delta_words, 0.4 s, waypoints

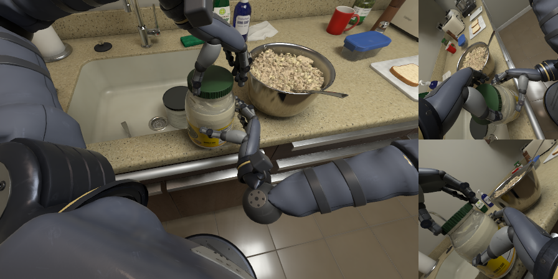R 31 336 310, -70 10 70, 70 -11 71, 96, tips 17 -17 121, 21 104 125, 4 104 125, -12 100 121, -27 98 106. L 22 245 312, -7 100 -3, -91 -7 -40, 86, tips 18 6 123, 21 -95 126, 4 -96 125, -13 -97 122, -27 -95 107. Camera 1346, 0 82 57, 100 0 0

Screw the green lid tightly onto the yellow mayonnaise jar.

R left 1 down 1 away 1 tipaway 0 close 5t498501500i500495502m500499500r500500500l500500500 L right 2 away 3 tipaway 0 close 17t494489501i500500500m500500500r500500500l500498499
